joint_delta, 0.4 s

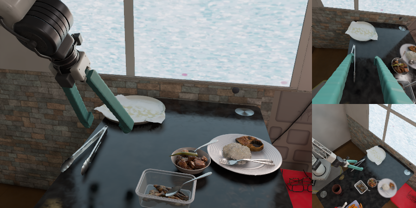R joints 20 3 126 47 42 -94, 720 -33 893, 45 35 -82, 64 -77 2, 112. Torso joints 192. Camera 391 -792 1324, 52 75 -41, 83 -56 1

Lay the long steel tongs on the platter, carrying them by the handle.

R475481561503481473500
